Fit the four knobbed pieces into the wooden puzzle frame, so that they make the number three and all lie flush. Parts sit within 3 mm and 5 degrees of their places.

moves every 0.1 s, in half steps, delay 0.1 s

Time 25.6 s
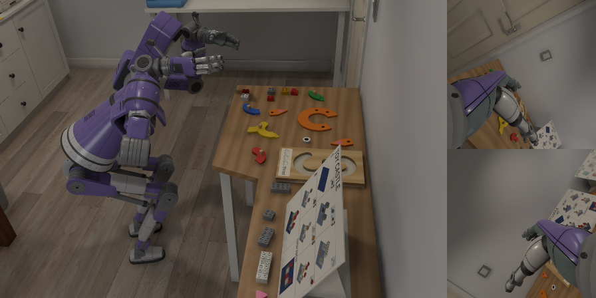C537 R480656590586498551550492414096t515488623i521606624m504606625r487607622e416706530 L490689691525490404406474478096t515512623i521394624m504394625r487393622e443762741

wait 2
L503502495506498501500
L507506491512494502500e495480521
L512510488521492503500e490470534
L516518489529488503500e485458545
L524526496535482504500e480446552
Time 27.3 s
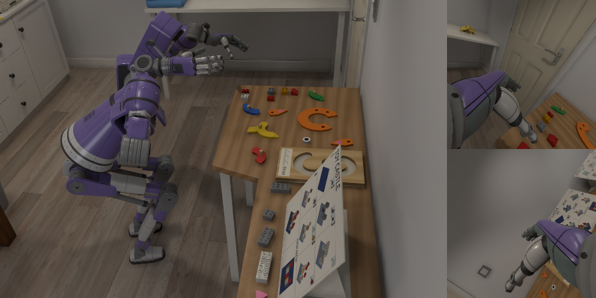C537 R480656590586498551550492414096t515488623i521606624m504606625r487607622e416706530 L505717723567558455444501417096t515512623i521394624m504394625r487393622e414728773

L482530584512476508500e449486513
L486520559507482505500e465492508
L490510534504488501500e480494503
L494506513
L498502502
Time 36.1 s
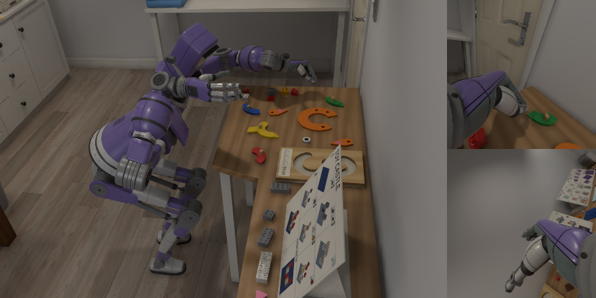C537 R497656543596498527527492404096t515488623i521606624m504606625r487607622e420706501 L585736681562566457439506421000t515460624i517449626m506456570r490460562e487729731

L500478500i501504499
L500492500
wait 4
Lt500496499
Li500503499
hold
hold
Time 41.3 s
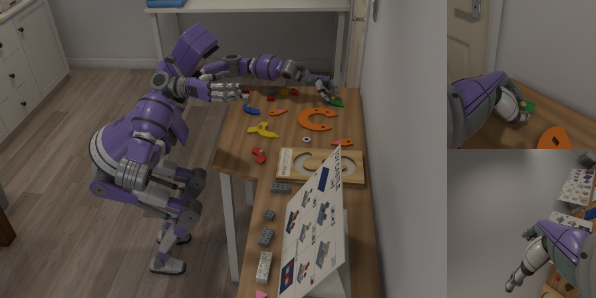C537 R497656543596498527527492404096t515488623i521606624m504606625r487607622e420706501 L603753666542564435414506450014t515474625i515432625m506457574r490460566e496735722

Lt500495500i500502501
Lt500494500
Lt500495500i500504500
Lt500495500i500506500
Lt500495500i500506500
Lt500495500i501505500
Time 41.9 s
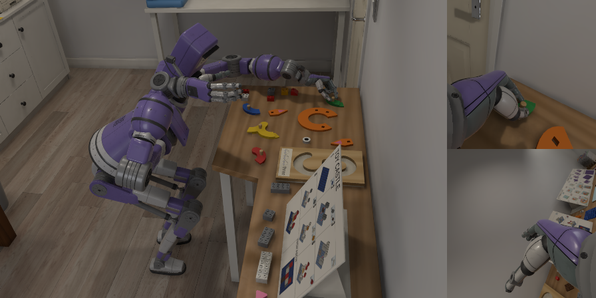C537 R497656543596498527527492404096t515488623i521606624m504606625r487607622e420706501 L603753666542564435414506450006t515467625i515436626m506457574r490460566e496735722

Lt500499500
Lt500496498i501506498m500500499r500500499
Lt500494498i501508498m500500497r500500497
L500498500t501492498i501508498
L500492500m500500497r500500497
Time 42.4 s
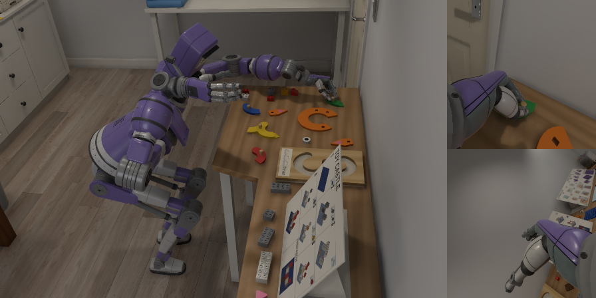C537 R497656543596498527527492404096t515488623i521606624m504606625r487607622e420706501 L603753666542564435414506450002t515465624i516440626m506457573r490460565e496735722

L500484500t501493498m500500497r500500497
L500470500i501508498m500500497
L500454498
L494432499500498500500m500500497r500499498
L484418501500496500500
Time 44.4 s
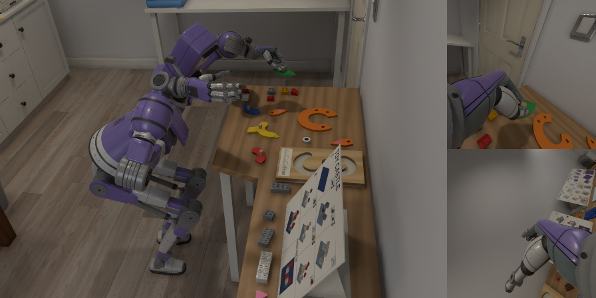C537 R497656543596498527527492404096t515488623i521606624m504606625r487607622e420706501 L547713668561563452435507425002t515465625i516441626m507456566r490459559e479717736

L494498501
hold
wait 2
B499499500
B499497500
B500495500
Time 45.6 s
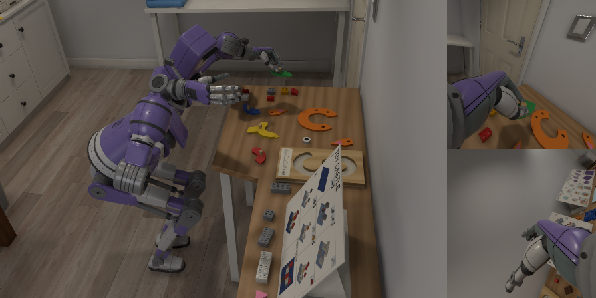C537 R496656538596498527527492404096t515488623i521606624m504606625r487607622e419706496 L544712664561563452434506425002t515465625i516441626m507456566r490459559e478716732

B499481501
B499479501
B499478500
B499476500
B499473500
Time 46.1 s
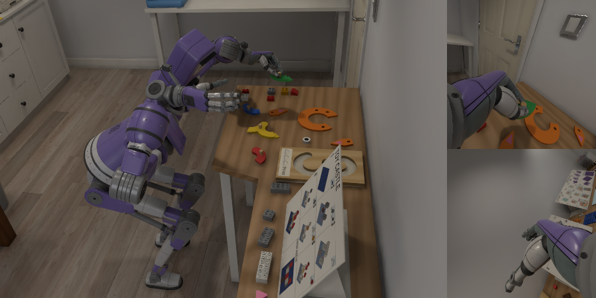C537 R495656528596498527527492404096t515488623i521606624m504606625r487607622e418706486 L543712654561563452435506425002t515465625i516441626m507456566r490459559e477716722

B499471500
Lt502493498i500507498 B498470500
B498469500
B498467500
B499466500
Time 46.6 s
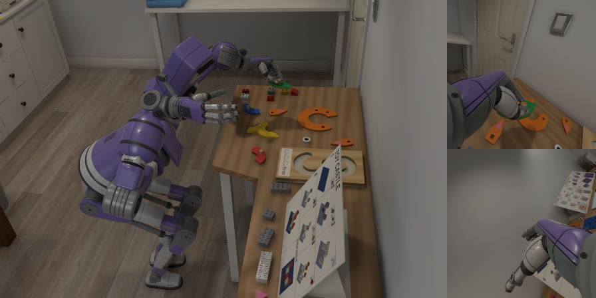C537 R493656511596498527527492404096t515488623i521606624m504606625r487607622e416706467 L541712637561563452435506425002t516465625i515441626m507456566r490459559e474716703

B499465501
B498464501
B498463500
B498462500
B498460500
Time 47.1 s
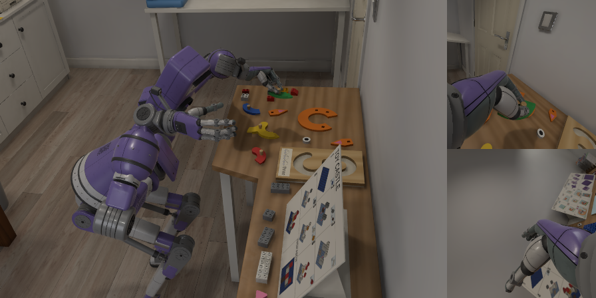C537 R491656494596498527527492404096t515488623i521606624m504606625r487607622e414706452 L539712620561563453435506425002t516465625i515441626m507456566r490459559e472716688

B498460500
B498460500
B498459501
B498459501
B498459500
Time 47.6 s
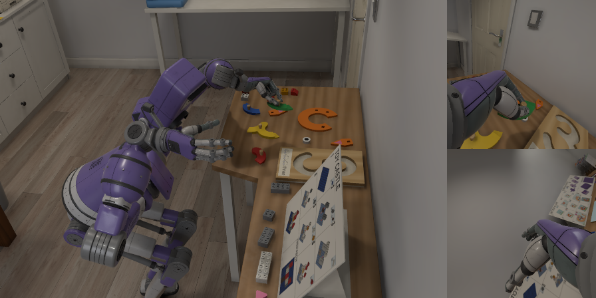C537 R489656473596498527527492404096t515488623i521606624m504606625r487607622e412706431 L536712599561563453435506424002t516465625i515441626m507456566r490459559e470716667

B498459500
B498459500
Lt499493498i501507498 B498459501
B498459500
B498459500
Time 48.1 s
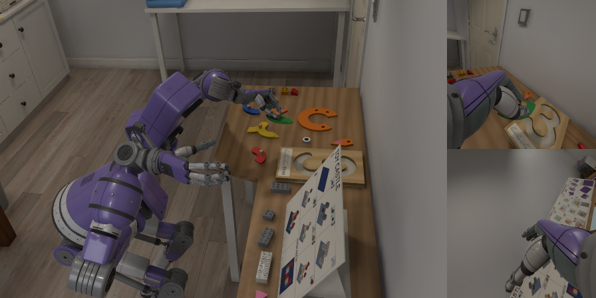C537 R486656451596498527527492404096t515488623i521606624m504606625r487607622e409706409 L534712577561563453435506424002t516465625i515440626m507456566r490459559e467716645

B498461500
B498462501
B498463501
B498464500
B498464500
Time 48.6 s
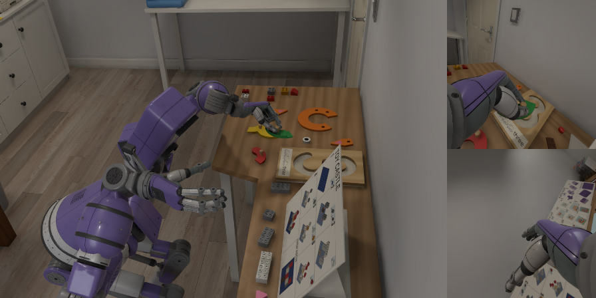C537 R484656430596498528527492404096t515488623i521606624m504606625r487607622e407706388 L531712556561563453435506424002t515465625i515440626m507456566r490459559e464716624

B498465500
B499467500
B499468500
B499470500
B498471501
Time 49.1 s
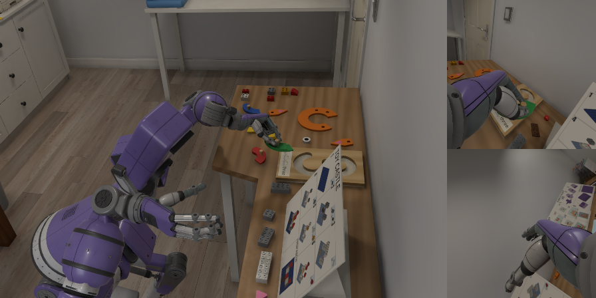C537 R482656412596498528527492404096t515488623i521606624m504606625r487607622e405706370 L529712538561563453435506424002t515465625i515440626m507456566r490459559e462716606

B498473501
B499474500
B499476500
B499479500
B499481500
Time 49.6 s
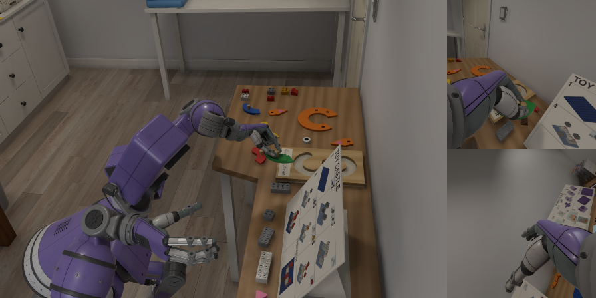C537 R480656398596498528527492404096t515488623i521606624m504606625r487607622e403706356 L527712524561563453435506424002t515465625i515440626m507456566r490459559e460716592

B499482500
B499484500
B499487500
B500490500
B500491500
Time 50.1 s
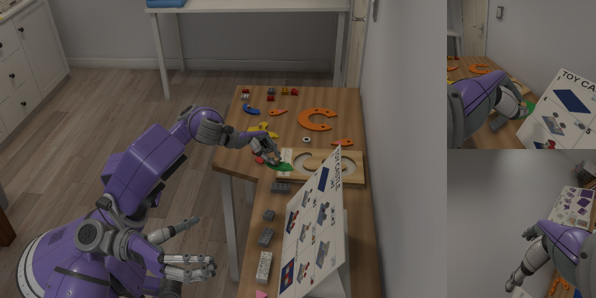C537 R479656389596498528527492404096t515488623i521606624m504606625r487607622e402706347 L526712515561563453435506424002t515465625i515440626m507456566r490459559e459716583

B500493500
B499496500
hold
hold
hold
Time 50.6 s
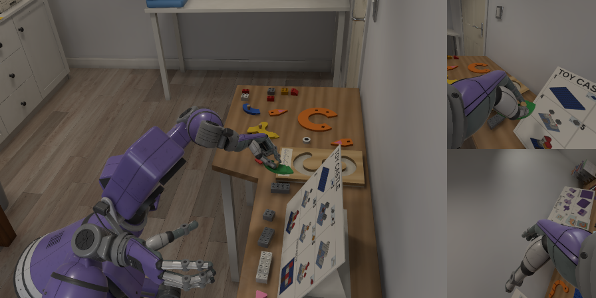C537 R479656386596498528527492404096t515488623i521606624m504606625r487607622e402706344 L526712512561563453435506424002t515465625i515440626m507456566r490459559e459716580

hold
hold
L513506518
L529514538
L544524557
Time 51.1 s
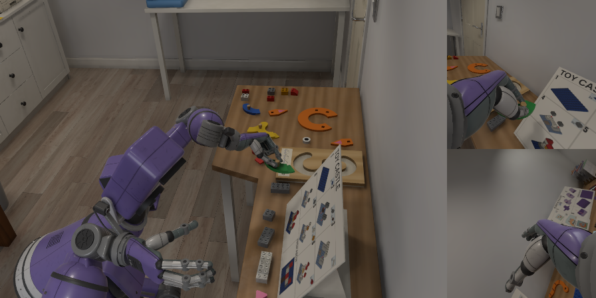C537 R479656386596498528527492404096t515488623i521606624m504606625r487607622e402706344 L529713516561564453435506424002t515465625i515440626m507456566r490459559e457718582

L557532572
L560538579500500498500
L560544579
L557550575
L557556573t501493498
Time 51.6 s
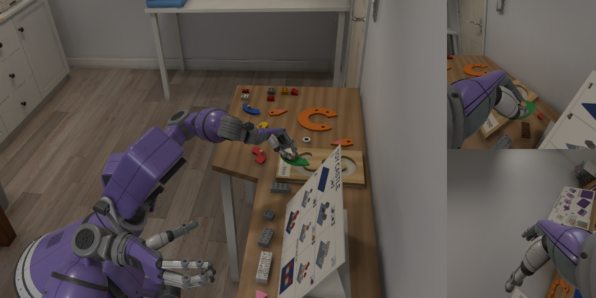C537 R479656386596498528528492404096t515488623i521606624m504606625r487607622e402706344 L543723533561563453435506424002t515465625i515440626m507456566r490459559e449723586

L552564570500500498500
L547570561
L534568543e490508504
L518560525
L508544509
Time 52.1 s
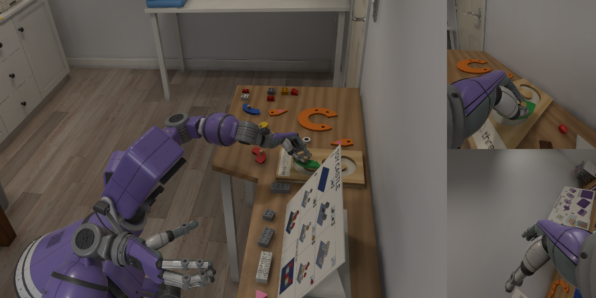C537 R479656386596498528527492404096t515488623i521606624m504606625r487607622e402706344 L555740548561563452434507425002t515465625i515440626m507456566r490459559e445727588

L502532502
L500516500
hold
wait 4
L502498500
hold
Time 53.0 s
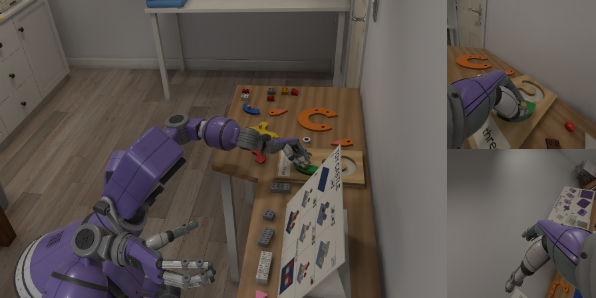C537 R479656386596498528527492404096t515488623i521606624m504606625r487607622e402706344 L555745549562563452435507425002t515465625i515440626m507456566r490459559e444728588

hold
hold
L500504498
L500508498502500500500
L500508500
L500508500
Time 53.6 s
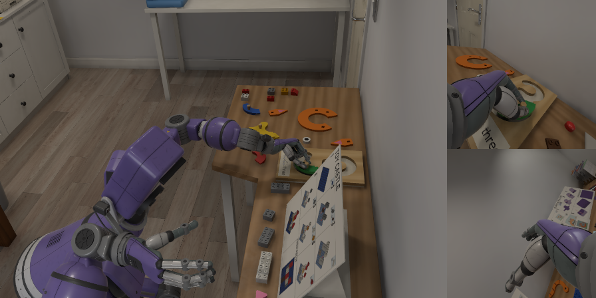C537 R479656386596498528527492404096t515488623i521606624m504606625r487607622e402706344 L556746549562563453435507425002t515465625i515440626m507456566r490459559e444729588

L500510500
L500512500
L500512500
L500510500
L500510500
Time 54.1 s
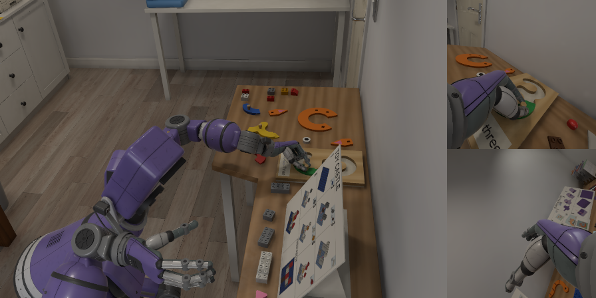C537 R479656386596498528527492404096t515488623i521606624m504606625r487607622e402706344 L556749549562563453435508425002t515465625i515440626m507456566r490459559e444729588

L500508502
L500506502
hold
L500500500
hold
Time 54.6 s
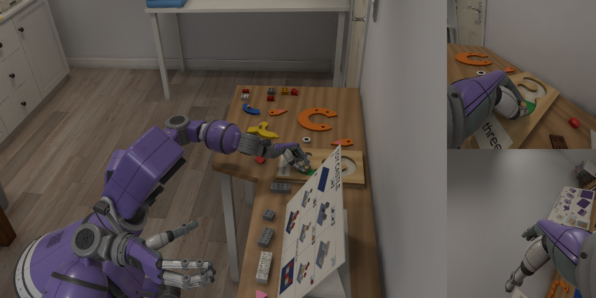C537 R479656386596498528527492404096t515488623i521606624m504606625r487607622e402706344 L556750549562563453435508425002t516465625i515440626m507456566r490459559e444730588

Lt501495499i501506498
Lt500498500i500502500
Lt500501500i500499500
Lt500501500i500498500
Lt500502500i500498500
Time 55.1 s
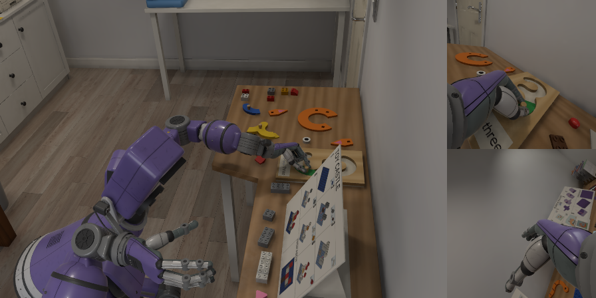C537 R479656386596498528527492404096t515488623i521606624m504606625r487607622e402706344 L556750549562563453435508425004t516467625i515439626m507456566r490459559e444730588

Lt500502500i499497500
Lt500505499i499494499m500500501r500500501
Lm500500504r500501504
Li500497499m500500505r500501505
Lm500500505r500501505
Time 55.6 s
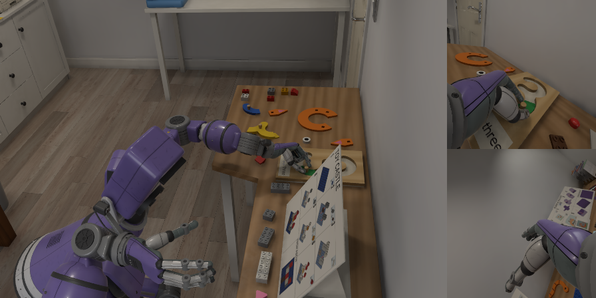C537 R479656386596498528527492404096t515488623i521606624m504606625r487607622e402706344 L556750549562563453435508425011t515472624i515434625m507457569r490459562e444730588

L500498500t500503500i500498500m500501503
L500486500t500504500i500497500m500500502
L496466499m500500502r500500501
L483438495t500505500i500496500
L470418491
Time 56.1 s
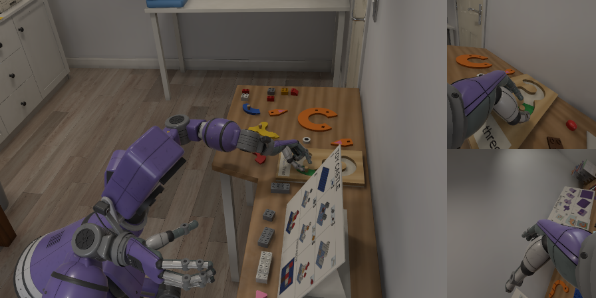C537 R479656386596498528527492404096t515488623i521606624m504606625r487607622e402706344 L555746549562563453435508425017t515476624i515430625m507457573r490460566e444729588

L466428492
L470450493
L485476496
L496492499
hold
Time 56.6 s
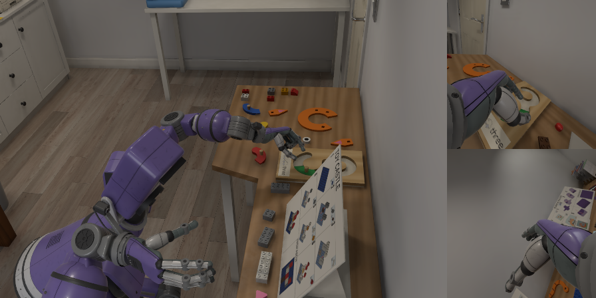C537 R479656386596498528527492404096t515488623i521606624m504606625r487607622e402706344 L548732547562563453435508424021t515479624i515428625m507457574r490460566e441726589

hold
L491498518500494500500
L480498540500484500500
L466496565500474500500
L459496580500468500500
L454496589500466500500
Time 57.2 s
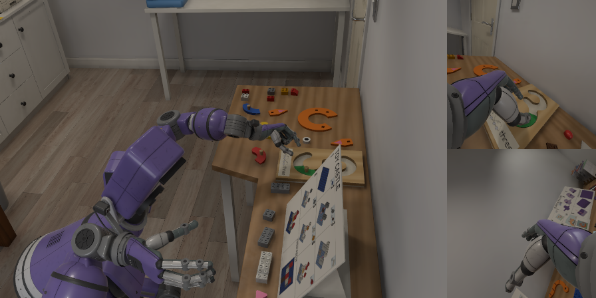C537 R479656386596498528527492404096t515488623i521606624m504606625r487607622e402706344 L544731558568563462446508416021t515479624i515428625m507457574r490460566e433725592

L454498589500466500500
L455498591500464500500
L456500589500464500500
L455502591500464502500e464498504
L456504589500464502500e468502503
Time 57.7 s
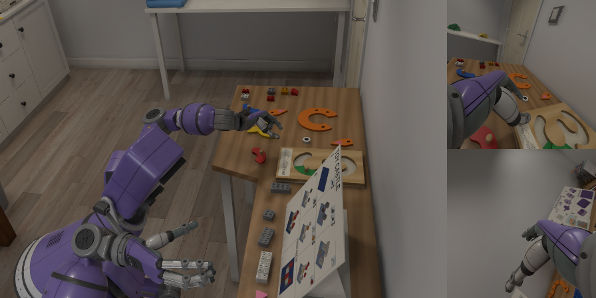C537 R479656386596498528527492404096t515488623i521606624m504606625r487607622e402706344 L533730580576563483472507404022t515479624i515428625m507457574r490460566e423723593

L456504589500464500500e470502501
L457506591500464500500
L457510591500464500500
L457510591500464500500
L456512589500464500500
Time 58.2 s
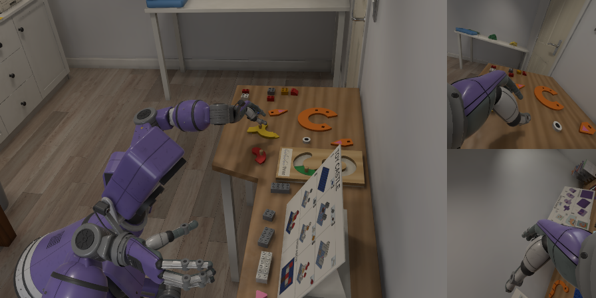C537 R479656386596498528527492404096t515488623i521606624m504606625r487607622e402706344 L522732605577563508505507400022t515479624i515428625m507457574r490460566e415723593

L458514586500464500500
L458516586500466500500
L458516588500466502500
L458518588500464500500
L460518586500464500500e512508502
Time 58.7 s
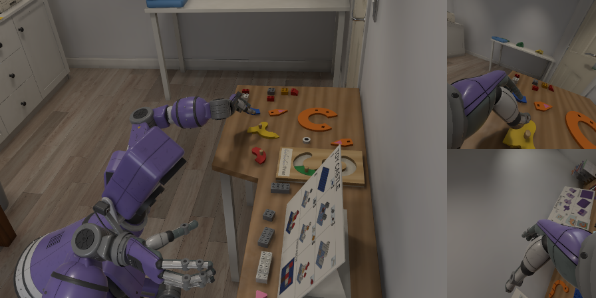C537 R479656386596498528527492404096t515488623i521606624m504606625r487607622e402706344 L511736630571563532536507407022t515479624i515428625m507457574r490460566e412722593

L466516573500470500500
L474512559500476500500
L479510544500482500500
L487506529502488500500
L492504515
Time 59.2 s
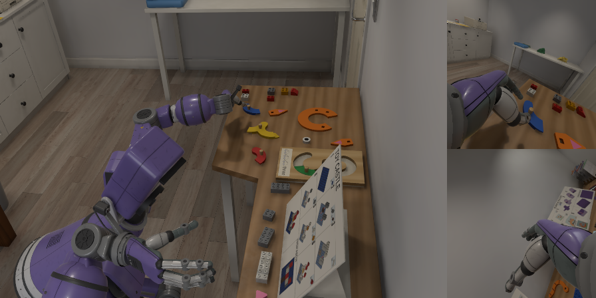C537 R479656386596498528527492404096t515488623i521606624m504606625r487607622e402706344 L502740649561563548558506419022t515479624i515428625m507457574r490460566e415723593

hold
L500500500500498500500
hold
hold
L507510507
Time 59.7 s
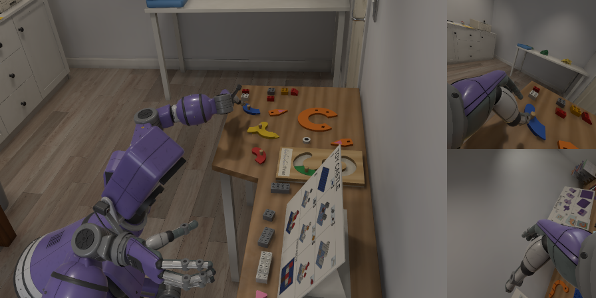C537 R479656386596498528527492404096t515488623i521606624m504606625r487607622e402706344 L501740651559563551561507421022t515479624i515428625m507457574r490460566e415723593

L516520513
L521528517
L523532518
L524532520
L524532522t500497500i500503500
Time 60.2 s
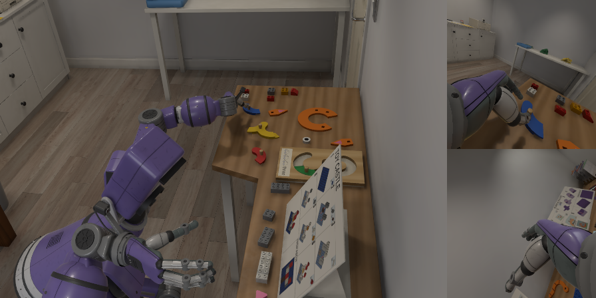C537 R479656386596498528527492404096t515488623i521606624m504606625r487607622e402706344 L505746655559563551561507421022t515479624i515428625m507457574r490460566e420724593

L519528519t500498500i500502500
L515522514t500494499i500505499m500500498r500499498
L510512509t500497500i500503500m499500500r500499500
L505508505i500503500
L502504502t500501501i500500501r500501501
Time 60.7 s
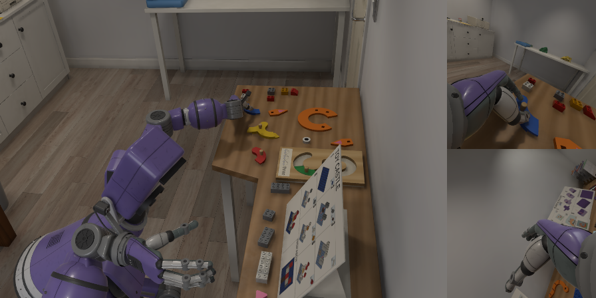C537 R479656386596498528527492404096t515488623i521606624m504606625r487607622e402706344 L510752659559563551561507421015t515474624i515432625m506457573r490459565e426725593

Lt500499500i500502500m500499501
Lt500495499i500506499m500499498r500500498
Lt500496500i500505500m500499501r500500501
Lt500497500i500504500m500500501r500500501
Lt500498501i500504501r500500501
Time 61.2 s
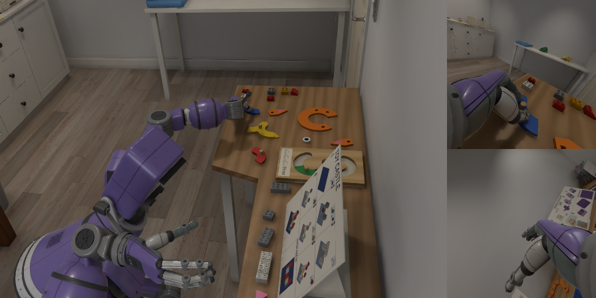C537 R479656386596498528527492404096t515488623i521606624m504606625r487607622e402706344 L511752659559563551561507421010t515471624i515436625m506456573r490460565e426726593

Lt499497500i500505500
Lt500497500i501506500
Lt500496500i501507500
Lt500498500i500503500
Lt500496499i500505498m500500499r500500499
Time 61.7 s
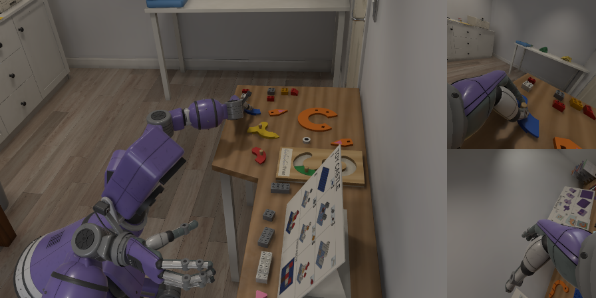C537 R479656386596498528527492404096t515488623i521606624m504606625r487607622e402706344 L511752659559563551561507421004t515469624i516442626m506457574r490460566e426726593

Lt501494498i501506497m500500497r500500497
Lt500492498i501507497
L500496500i501507498m500500497r500500497
L500490500m500500497r500500497
L500478500m500500497
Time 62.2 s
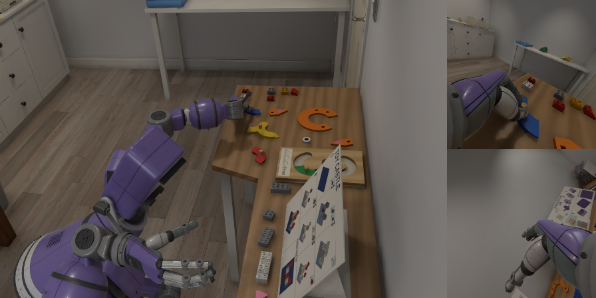C537 R479656386596498528527492404096t515488623i521606624m504606625r487607622e402706344 L511752659559563551561507421003t515468624i516443626m506456571r490460563e426726593

L500462500
L500450500t502493499m500500497r500499498
L500442500
L500446500
L500456500
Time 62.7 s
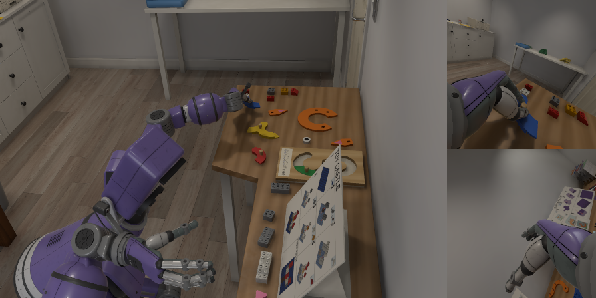C537 R479656386596498528527492404096t515488623i521606624m504606625r487607622e402706344 L511742659559563551561507421003t515468625i516443626m506456567r490459559e427725593

L500474502
hold
L500498500
hold
hold
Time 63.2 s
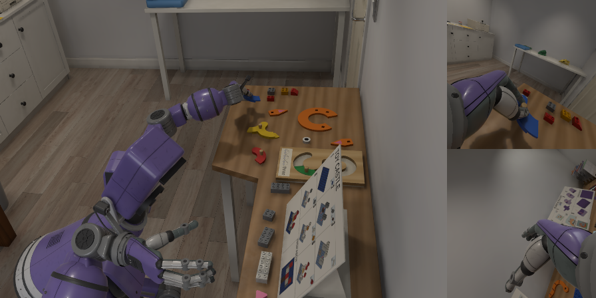C537 R479656386596498528527492404096t515488623i521606624m504606625r487607622e402706344 L511735659559563551561507421003t515468625i516443626m506456567r490459559e428724593

L509498482500508500500
L518494462500518500500
L526490441500526498500
L534490425498532498500
L541490416498536498500
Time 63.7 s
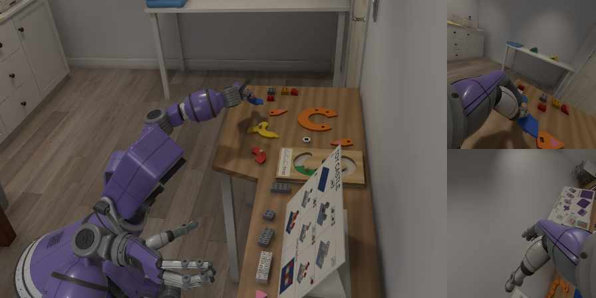C537 R479656386596498528527492404096t515488623i521606624m504606625r487607622e402706344 L515734649566562542549506413003t515468625i516443626m506456567r490459559e425724593

L541490418498538498500
L539492418498538500500
L541494416498538500500
L541496418498536498500
L541496420498536498500
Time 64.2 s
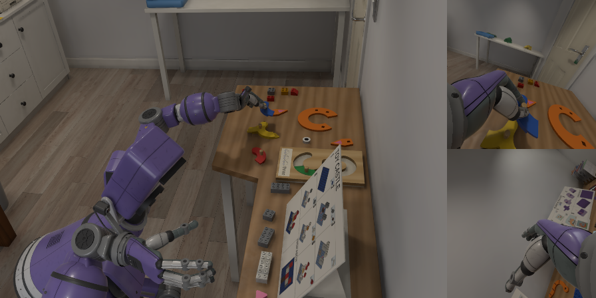C537 R479656386596498528527492404096t515488623i521606624m504606625r487607622e402706344 L526732626576562516517505402003t515468625i516443626m506456567r490459559e421723593

L541498418498538498500
L541500418498538498500
L543502416498538500500
L543504418498538500500
L543506416498538498500
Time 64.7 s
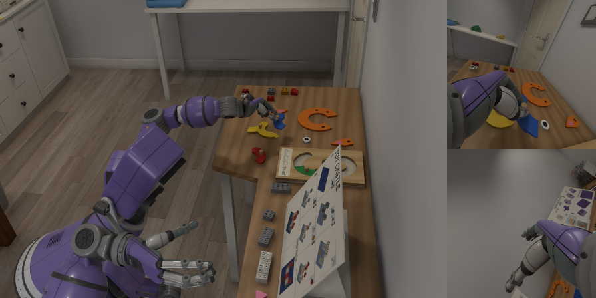C537 R479656386596498528527492404096t515488623i521606624m504606625r487607622e402706344 L537732602578562488483503402003t515468625i516443626m506456567r490459559e422723593

L541508420498536498500
L543508418498538500500
L545510417498538500500
L545516417498536500500
L540524424498534500500
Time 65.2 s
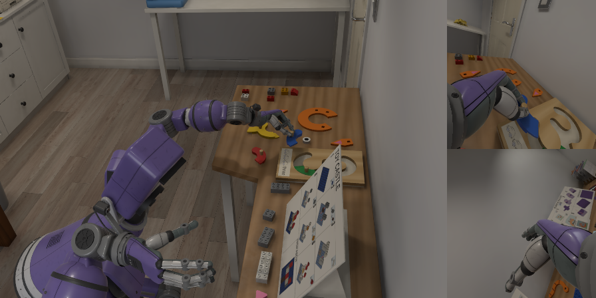C537 R479656386596498528527492404096t515488623i521606624m504606625r487607622e402706344 L548734579569562462451502413003t515468625i516443626m506456567r490459559e430725592

L529538442500526500500e522504498
L517544469500514498500e510500500
L508538486500506498500
L501532496
L498516500
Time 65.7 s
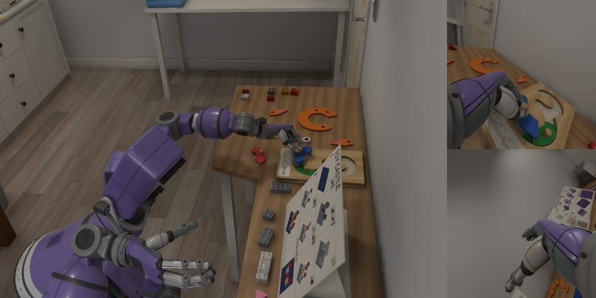C537 R479656386596498528527492404096t515488623i521606624m504606625r487607622e402706344 L553744568562561451437502422003t515468625i516443626m506456567r490459559e435726591

hold
hold
L500502502
hold
L500506502500502498500
L500508502
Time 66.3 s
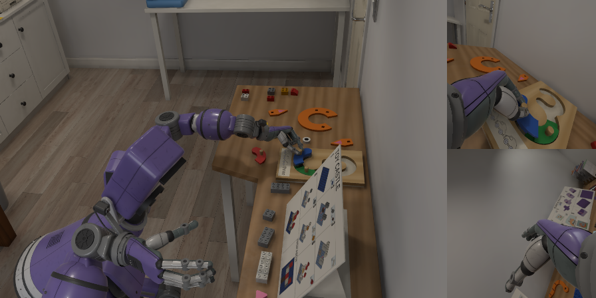C537 R479656386596498528527492404096t515488623i521606624m504606625r487607622e402706344 L553745568562561451437502422003t515468625i516443626m506456567r490459559e435727591

hold
hold
hold
L500502500
L500506500
L500508500
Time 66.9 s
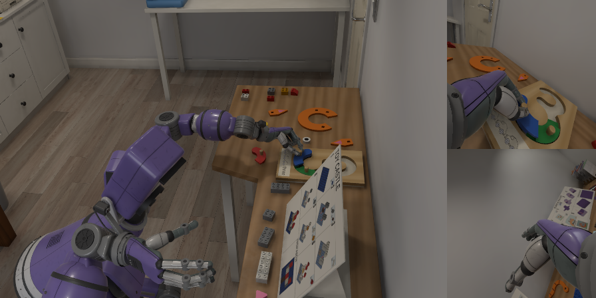C537 R479656386596498528527492404096t515488623i521606624m504606625r487607622e402706344 L553747568562561451437502423003t515468625i516443626m506456567r490459559e434727591

L500508500
L502508500500504500500
L502506502500508500500
L502504502
L500506502
